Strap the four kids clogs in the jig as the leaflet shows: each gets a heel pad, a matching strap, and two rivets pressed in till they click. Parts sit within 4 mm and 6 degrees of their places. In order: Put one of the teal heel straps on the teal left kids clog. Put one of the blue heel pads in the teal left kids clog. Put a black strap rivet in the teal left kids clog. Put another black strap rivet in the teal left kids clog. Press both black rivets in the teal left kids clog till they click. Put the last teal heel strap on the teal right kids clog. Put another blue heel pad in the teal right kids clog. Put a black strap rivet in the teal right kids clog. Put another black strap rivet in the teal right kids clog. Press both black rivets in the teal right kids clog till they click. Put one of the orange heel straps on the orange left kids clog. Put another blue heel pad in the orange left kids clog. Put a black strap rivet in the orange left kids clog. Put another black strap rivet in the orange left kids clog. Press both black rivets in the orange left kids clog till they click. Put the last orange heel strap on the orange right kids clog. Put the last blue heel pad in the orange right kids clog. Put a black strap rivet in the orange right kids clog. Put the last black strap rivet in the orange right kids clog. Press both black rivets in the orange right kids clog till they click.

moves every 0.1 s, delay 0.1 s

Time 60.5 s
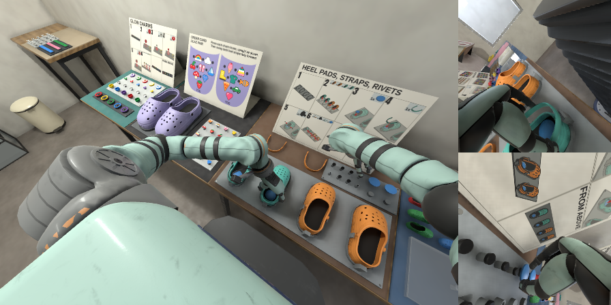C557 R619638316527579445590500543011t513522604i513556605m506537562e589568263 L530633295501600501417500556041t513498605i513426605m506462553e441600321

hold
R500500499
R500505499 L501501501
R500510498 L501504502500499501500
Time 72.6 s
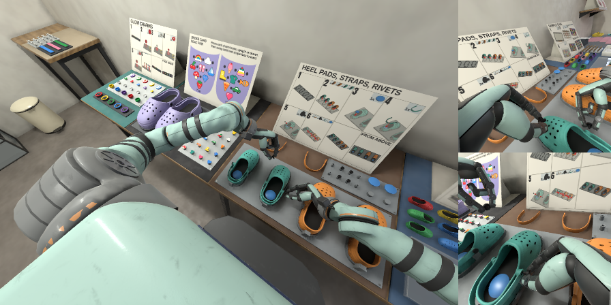C556 R547637297422560517541529587002t513528605i513549606m506537557e616587213 L531616322529579446414497449002t513471604i513450605m506463555e428597320

L482506482486489502500
L487511484486489503500
L492518488487490503500
L495526491487490502500
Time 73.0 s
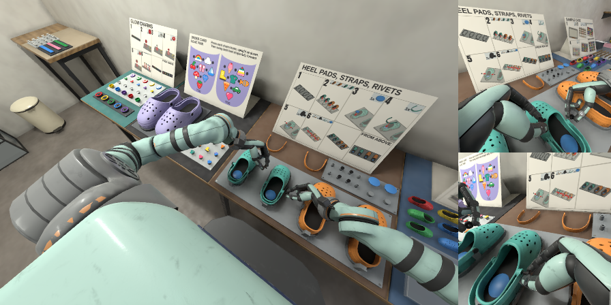C556 R547637297422560517541529587002t513528605i513549606m506537557e616587213 L524620315537568437424482437002t513471604i513450605m506463555e419598313

L498532493489491502500
Rt502506499i501493498 L500531495492494502500
L500524498497497501500
L500515499e503508490
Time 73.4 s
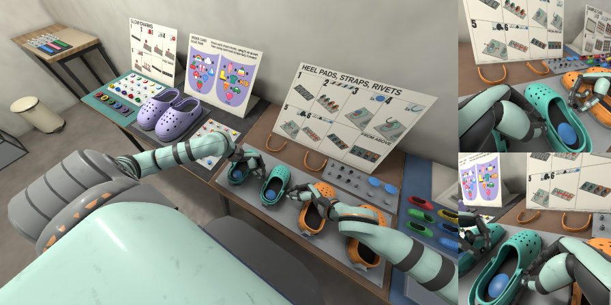C556 R547637297422560517541529587002t513528605i513549606m506537557e616587213 L524635313543559432432471432002t513471604i513450605m506463555e418605304

L500505499500499500500
hold
hold
hold
hold
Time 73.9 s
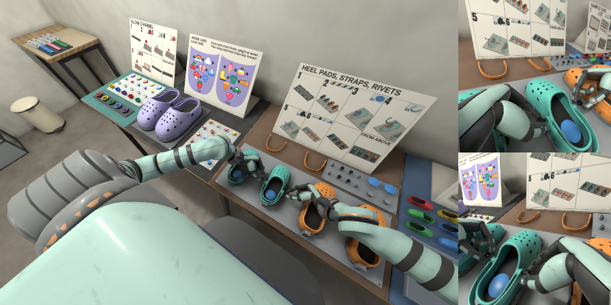C556 R547637297422560517541529587002t514528605i513549606m506537557e616587213 L524637313543559432433470432002t513471604i513450605m506463555e419606303

L500499499
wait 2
R499501500 L501502499
R497504500 L501505498500501500500
R497503500 L501504498
R497500500 L502501498
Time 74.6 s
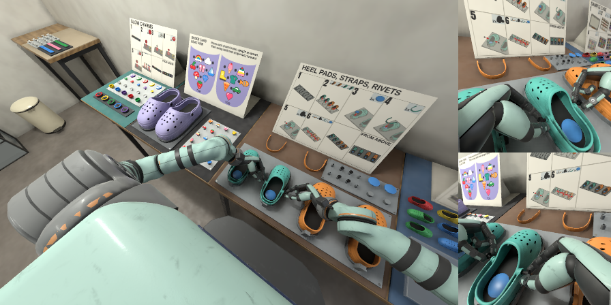C556 R546639298422560517541529586002t514528605i513549606m506537557e615588213 L524638312543559431432470432002t513471604i513450605m506463555e420607302

R497499501t500507498 L503500497
R497499501 L502499497
R497499500 L502498497
R497499500 L502498497
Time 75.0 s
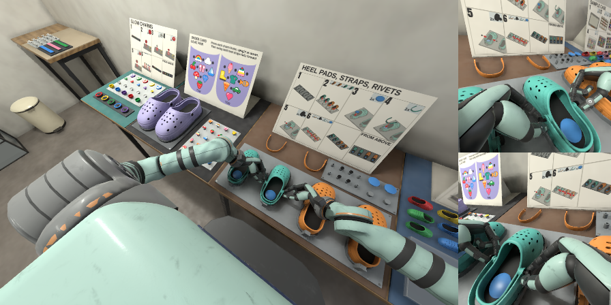C556 R545639298422560517541529587002t513528605i513549606m506537557e614589214 L525639311543559431432470432002t513471604i513450605m506463555e421608302

R497498500 L501499497
R498498500 L501499498
hold
R498499500
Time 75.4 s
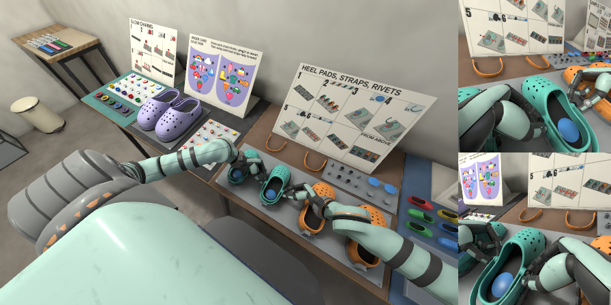C556 R544639299422560517541529586002t512528605i513549606m506537557e614589214 L526639311543559431432470432002t512471604i513450605m506463555e421608302

L500499498
hold
Rt502506499i501494499 Lt501495499i501504499
Rt500502500i500498500 Lt500498500i500502500
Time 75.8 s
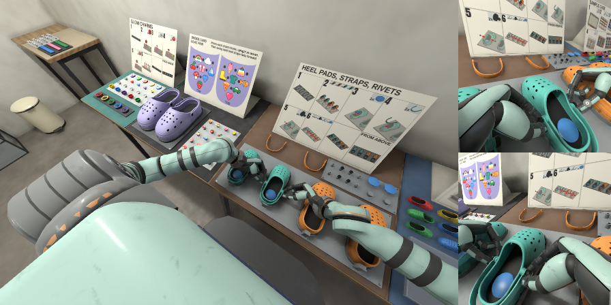C556 R544639299422560517541529586002t512528605i513549606m506537557e614589214 L526639311543559431432470432002t512471604i513450605m506463555e421608302

Rt500499500i500501500 Lt500501500i500499500
Rt500498500 Lt500502500i500499500
Ri500502499 Lt501502500i500498500
Rt501498500i500503500 Lt501503500i500497500
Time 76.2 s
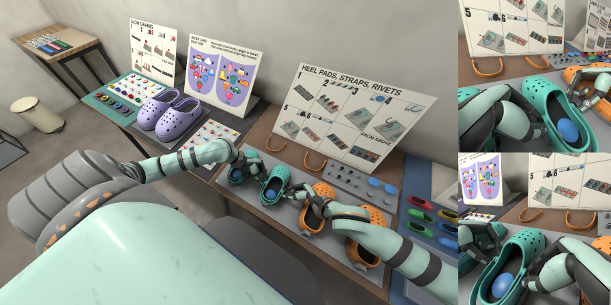C556 R544639299422560517541529586004t511527605i513550606m506537557e614589214 L526639311543559431432470432004t512472604i513449605m506463555e421608302

Rt501495499i499507499m500500501 Lt501504500i500496500
Rt501493499i499508499m500499503 Lt501504500
Rt501494499i499508499 Li500496500
Rt501499500i500507500m500499503 Lt500501500
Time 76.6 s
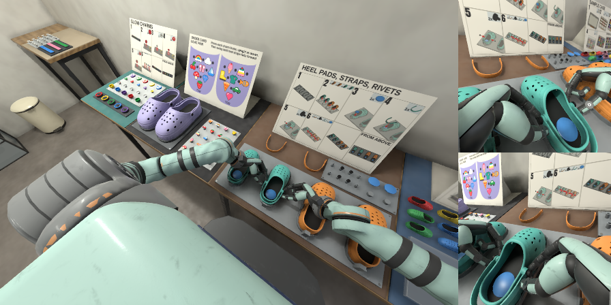C556 R544639299422560517541529586011t512522604i513554605m506536559e614590215 L526639311543559431432470432009t512476604i513446605m506463555e421608302

R500499499 Li499497500
R502498497m499500502 L498498501
R503498495i500503501 L495498501
R502499493t500501500i500498501m500501502 L492499499i500501500m500500503
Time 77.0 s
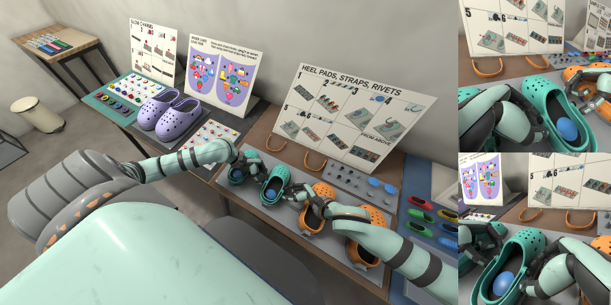C556 R545639298422560517541529587013t513522604i513560605m505536561e614589213 L525639311543559431432470432011t512477604i513443605m506463555e420607302

R501499491i500496500m500501501 L491498497t500501500m500500505
R500496489i500496500 L491495496m500500503
R499493490 L492494496m500500502
R498495495 L497495497m499500502
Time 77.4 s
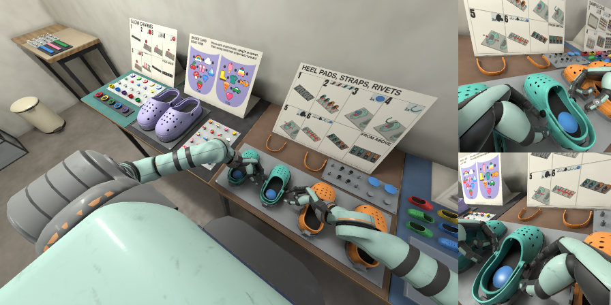C556 R545638294422560517541529586012t513522604i513557605m505537562e615589210 L522638310543559432433471432011t512477604i513444605m506463559e416606301

R497498499 L501497497
R497499501 L502499497
R497499501i500499500 L503499497m500500502
R496499501 L503499497
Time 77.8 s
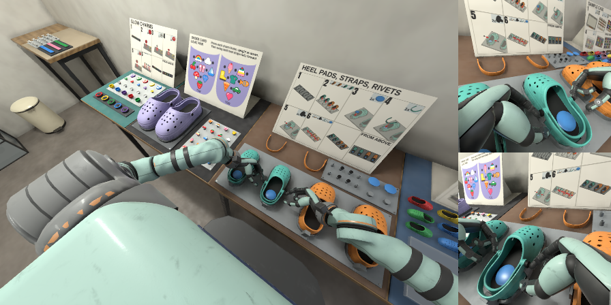C556 R544637294422560517541529586011t513522604i513556605m505537562e615589210 L522637309543559432433470432011t512478604i513445605m505464560e417606301

R495498501 L503499496i500499501
R496498501501500501500 L503499496i500498501
hold
R498498499 L501499497i500496501
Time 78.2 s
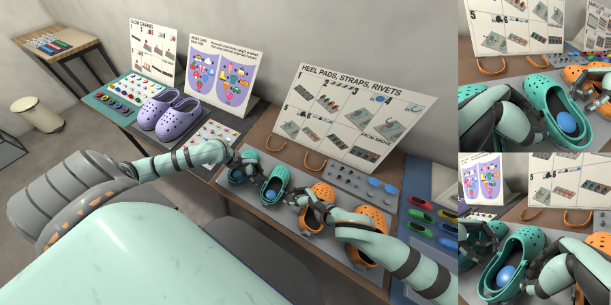C556 R544637295422560517541529586010t513522604i513555605m505537562e614590210 L522637309543559432433470432010t512478604i513446605m505464562e417606301

R500498497 L498499498
R504499495500500500500i500502500 L495499501
R506499494 L494499503i500497501
R504499496 L495499502i500500501
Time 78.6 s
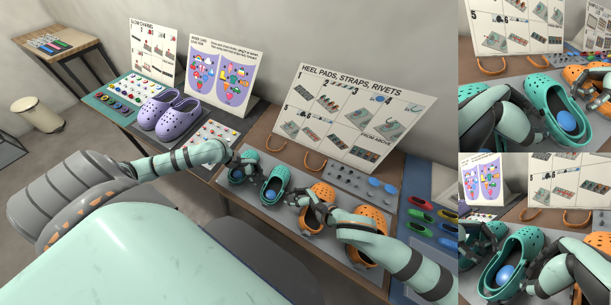C556 R545637293422560518541529586011t513522604i513556605m505537562e615589208 L521637310543559432433470432012t512478604i513443606m505463562e415605301

L498499501i500501500
Li500502499
Ri500499500 L500498499
hold
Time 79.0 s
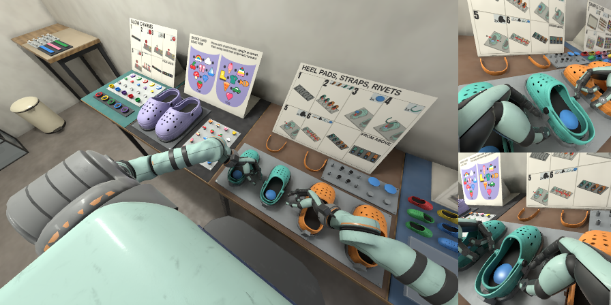C556 R546637293422560517541529586011t513522604i513556605m505537562e615589208 L520637311543559431432470432011t512478604i513444605m505463562e415605301

hold
hold
R501499499
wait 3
R501489497t500494500i500506500 L498488501501501500500t501506500i500494500
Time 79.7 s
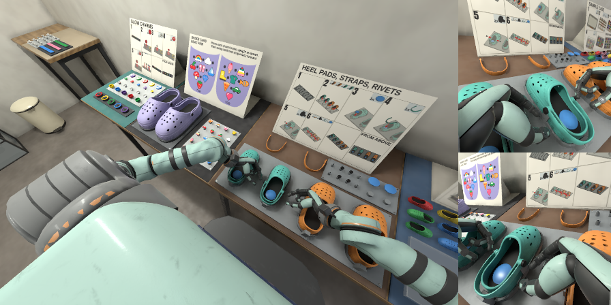C556 R546637293422560517541529586011t513522604i513556605m505537562e615589208 L520637311543559431432470432011t512478604i513444605m505463562e415605301

R504477496500500499500t500488500i500512500 L496477502503503499500t501512500i500488500
R507467499499500495500t500488500i500512500e514475507 L497471503506507499500t500516500i499483500e498488515
R511461502499499491500t500492500e516466513 L500469503508512498500t500518500i500482500e502487520
R525470505499499487500 L503474505509514498500t500518500i500483500
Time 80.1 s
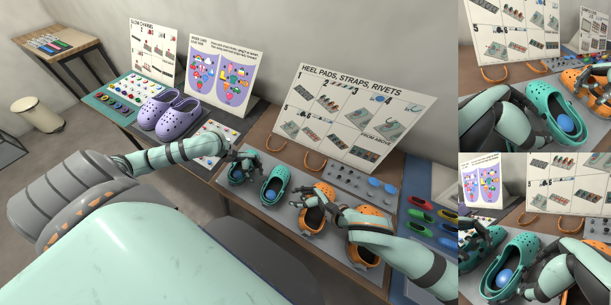C556 R548629292424563517543528586025t513514605i513565605m505537562e619582209 L519629312540562432429474435026t513487605i513433605m505463562e414601305

R539483507498499485500 L505480508510515498500
R545491507498499485500 L508486512511515498500
R547497507498499486500 L510491515511515497500
R547499507498499486500 L512496517510515497500
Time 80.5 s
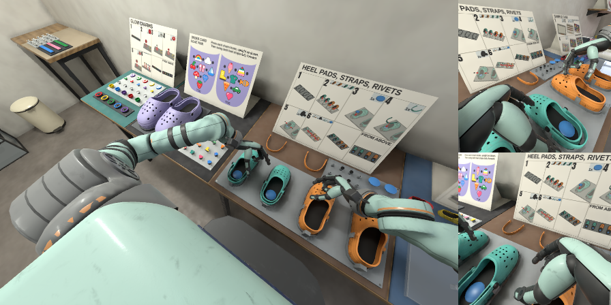C557 R564621295439578515547520586030t513510605i513568605m505537562e625567211 L521621316526572435415486449052t513505605i513417605m505463562e418595315

R547500507499500486500 L513498519510514498500
R547500507499500486500 L512499520511514498500
R547500507499499486500 L513500520511515498500
R546501507498499486500 L513500520511514498500
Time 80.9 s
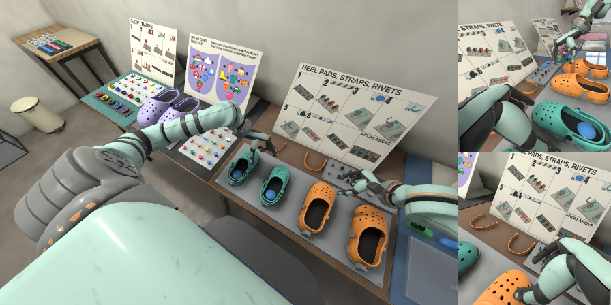C557 R589621299459590512549511586030t513510605i513568605m505537562e627557209 L527621326514582444404497472053t513505605i513416605m505463562e430593324

R547501507498500486500e501489505 L513500520511514498500e526500509
R547501508499500486500e500491506 L512500520511515498500
R546502508499500486500 L512500520511514497500
R545506510499500485500 L512501520511514497500
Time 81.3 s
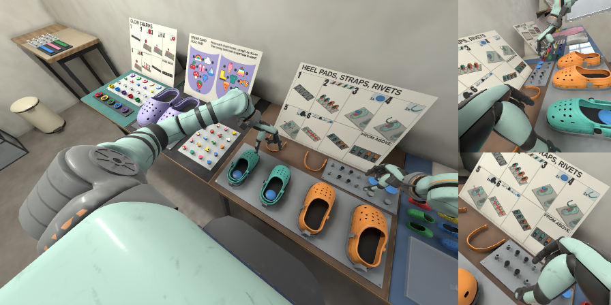C557 R608623302476597509550504587030t513510605i513568605m505537562e627553210 L532621335506589454400502492053t513505605i513416605m505463562e439593327

R541511511499499485500 L512501519512514498500
R530520513498499486500 L512501519512514498500
R518527514499500488500 L512502519511514498500
R508525509500500493500 L511504518511515498500
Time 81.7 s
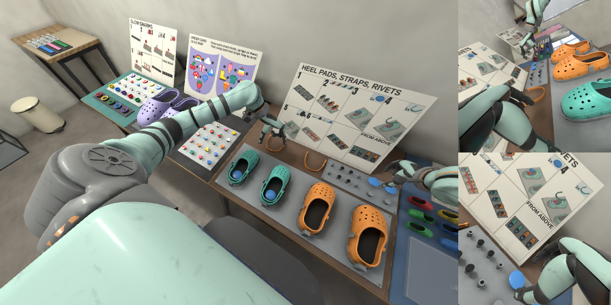C556 R627631308499600506549495587030t513510605i513568605m505537562e624559218 L538623345500596471402505518053t513505605i513416605m505463562e453590331

R501519503500500497500 L510507516511515498500
R498510500 L509511512511514498500
L507514510511514498500
L506518509511513498500
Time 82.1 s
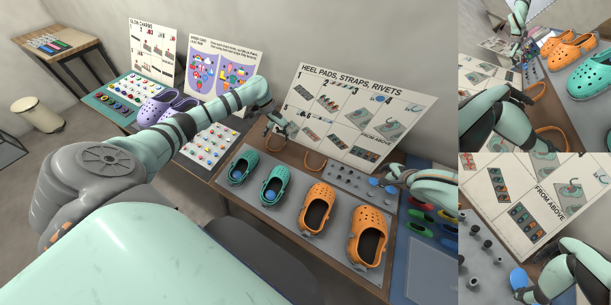C557 R629638310503600506548493587030t513510605i513568605m505537562e623563220 L542628353498599487409504541053t513505605i513416605m505463562e463588331

L505521507510512498500
L503520504507508498500
L501517502504504499500
L500509500
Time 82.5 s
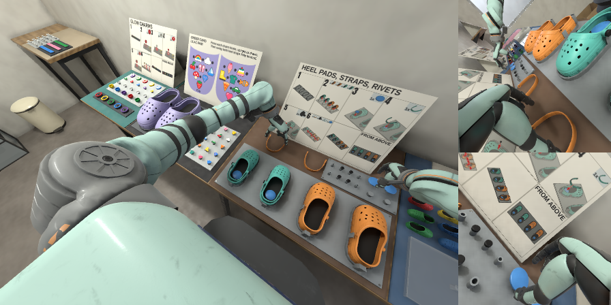C557 R629638310503600506548493587030t513510605i513568605m505537562e623563220 L544638356500600499416501555053t513505605i513416605m505463562e468590329

L499502499
hold
hold
hold
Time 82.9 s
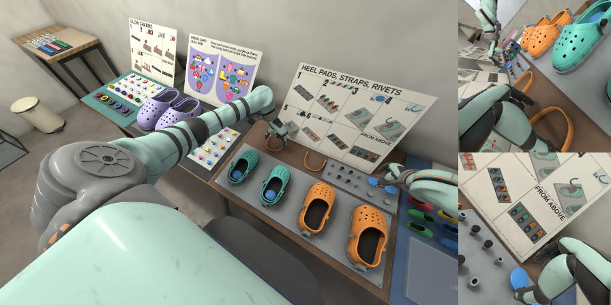C557 R629638310503600506548493587030t513510605i513568605m505537562e623563220 L545640356500600500417500555053t513505605i513416605m505463562e469590329

hold
R499502500500497499500 L499506500
R500506499500494499500 L499514500501501500500
R500510499500492500500 L499514499
R500512499500491500500 L499510499
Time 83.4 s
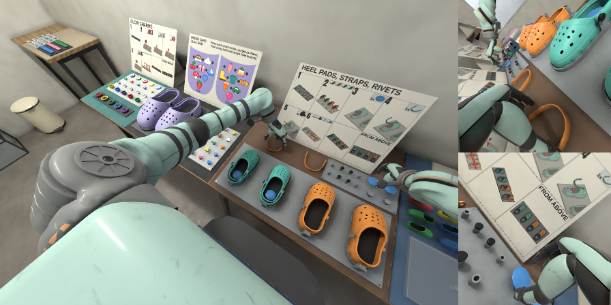C557 R629640310503600506543493590030t513510605i513568605m505537562e623564220 L545644357500600500417500556053t513505605i513416605m505463562e470591327

R500509499500492500500 L498505499500500499500
R499505499500495500500 L499501499
hold
R499499499500499500500
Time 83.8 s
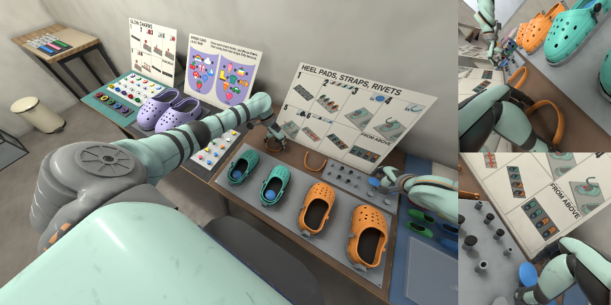C557 R629644310503600506534493594030t513510605i513568605m505537562e622565221 L544647357500600500417500556053t513505605i513416605m505463562e471592327

hold
L499498499
hold
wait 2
R498499500
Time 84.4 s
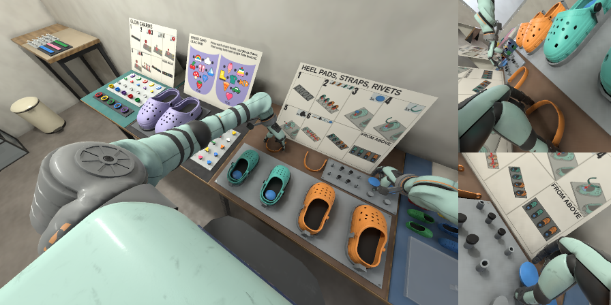C557 R629644310502600506533493594030t513510605i513568605m505537562e622565221 L544647357500600500417500556053t513505605i513416605m505463562e471592327

hold
R499498499
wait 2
Rt500506500i500495500 Lt500495500i500505500
hold
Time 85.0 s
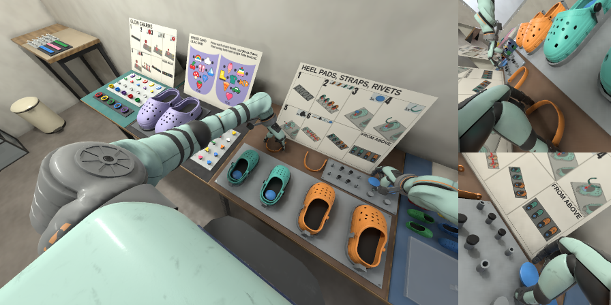C557 R629644310502600506533493594029t513511605i513568605m505537562e622565221 L544647357500600500417500556051t513504605i513418605m505463562e471592327

Rt500506500i500495500 Li500505500
Rt500505500i500495500 Lt500499500i500501500
Rt500504500i500496500 Lt500495501i500505501m500500499
Rt500500499i500499500 Lm500500497
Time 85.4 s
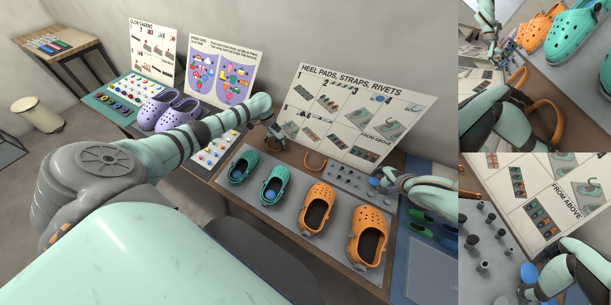C557 R629644310502600506533493594021t513516605i513563605m505537562e622565221 L544647357500600500417500556048t513503604i513420605m505463562e471592327

Rt500504499i500496499m500500499 Lt500493501i500507501
Rm500500497 Lm500500497
R498494499t500505499i500495499 L499495499m500500497
R497487499m500500497 L499489499
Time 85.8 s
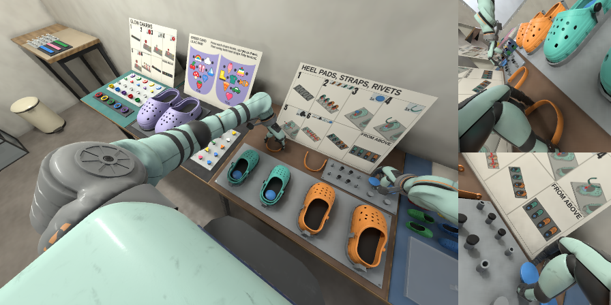C557 R629644310502600506533493594020t513516604i513562605m505537561e622565221 L544646357500600500417500556047t513501605i513421606m505463559e471592327

R494476498500501500500m500500497e504484498 L497481497
R489465496500502500500e506478495 L495472493
R481460492499503501500m500500497 L494467490
R473461488499504501500 L492467489
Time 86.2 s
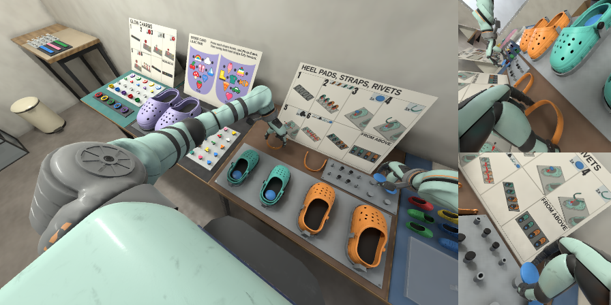C557 R624630308502600506536494593020t513517604i512562605m505537557e625556217 L543635354500600501417500556047t513501605i513421606m505463557e464590329

R465468484499505501500 L493472490
R459478481498505501500 L495479493499501501500
R456486478498504501500 L497487496
R455492477499504501500e500499501 L499494498
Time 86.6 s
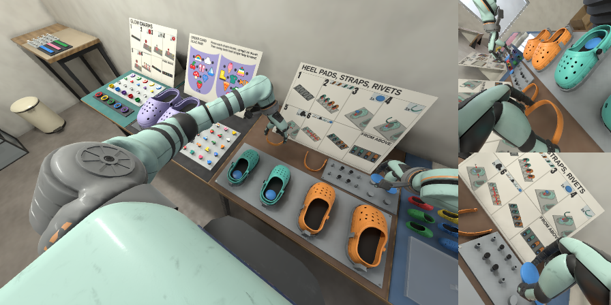C557 R610621302502600505542495591020t513517604i512562605m505537556e626552214 L541626351500600501418499557047t513501605i513421606m505463557e461588331

R454495476499504501500
R453495476498504501500
R453495476498504501500
R453496475498503501500
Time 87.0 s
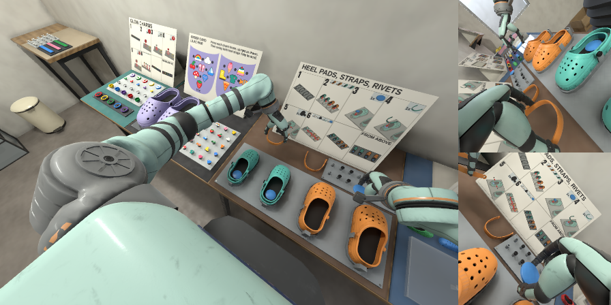C557 R587618290501600503548497587020t513517604i512562605m505537556e626554216 L541626351499600500418500557047t513501605i513421606m505463557e460588332

R453498476498503501500
R453501476498504500500e489516530
R459510480499505500500e485522531
R468522487499504501500
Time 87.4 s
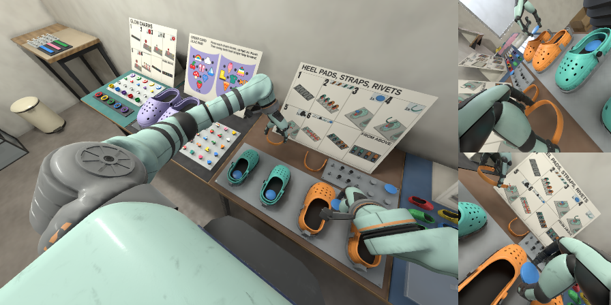C557 R570619281501600502553498585020t513517604i512562605m505537556e623559224 L541626351499600500418500557047t513501605i513421606m505463557e461588332

R478526492498503501500
R489522496
R496514498
hold
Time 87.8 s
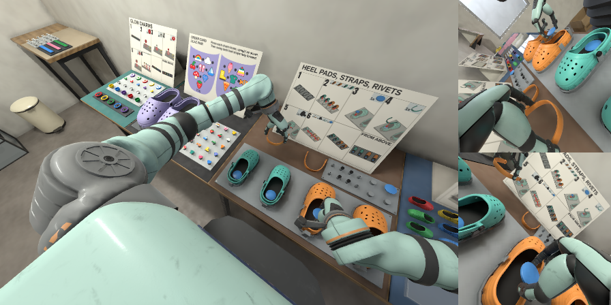C557 R563629278500600500556500583020t513517604i512562605m505537556e617571230 L541626351499600500418500557047t513501605i513421606m505463557e461588332

hold
R499499499
hold
R500504499
R500513500
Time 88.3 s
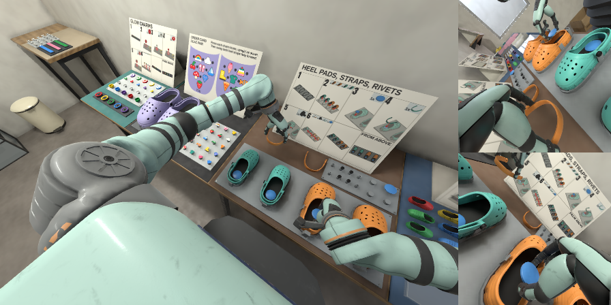C557 R563631278500600500556500583020t513517604i512562605m505537556e617572230 L541626351499600500418500557047t513501605i513421606m505463557e461588332

R500518500
R500517499e497507500
R500511499
R500504500
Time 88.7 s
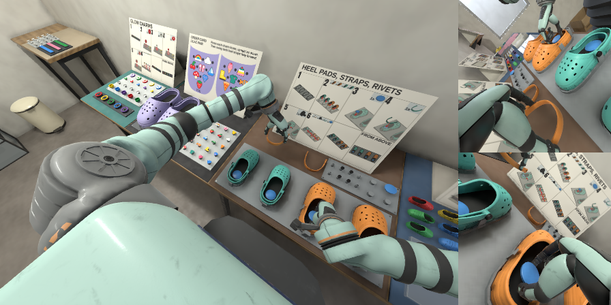C557 R563639278500600500556500583020t513517604i512562605m505537556e616576230 L541626351499600500418500557047t513501605i513421606m505463557e461588332

hold
hold
Rt500503500i501496500
Rt500501500i500499500
Rt500499500i500501500
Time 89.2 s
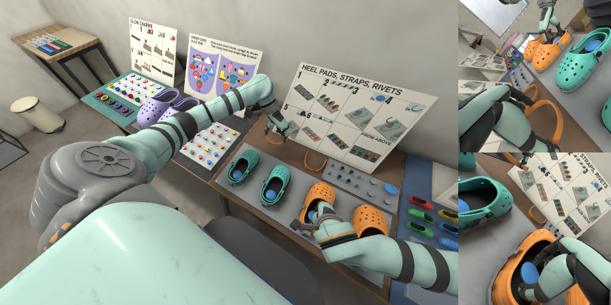C557 R563639278500600500556500583020t513517604i513562605m505537556e616576230 L541626351499600500418500557047t513501605i513421606m505463557e461588332

Rt500499500
Rt500498500i500502500
hold
hold
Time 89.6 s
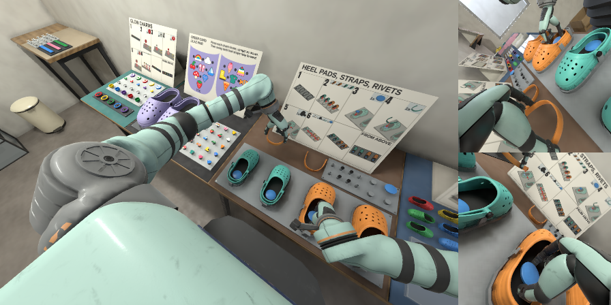C557 R563639278500600500556500583023t512515604i512564605m505537556e616576230 L541626351499600500418500557047t513501605i513421606m505463557e461588332

Rt500499500m500500502
R499499499499501501500t500499500i500501500m500500504
R500497500494501504500m500500505
R501496501488500508500t500499500m500500504
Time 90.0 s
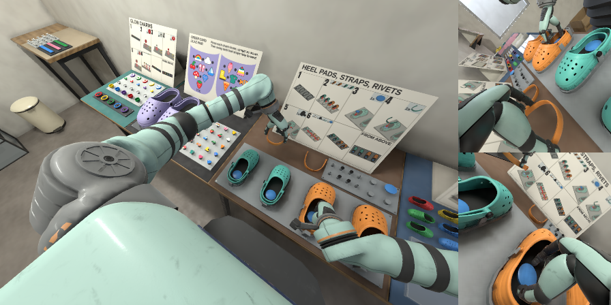C557 R563639278498600498557503582024t512514604i512565605m505537558e616576230 L541626351499600500418500557047t513501605i513421606m505463557e461588332

R501496500486500510500
R500495499486500510500
R498496497487499509500m500500501
R498496495488500508500
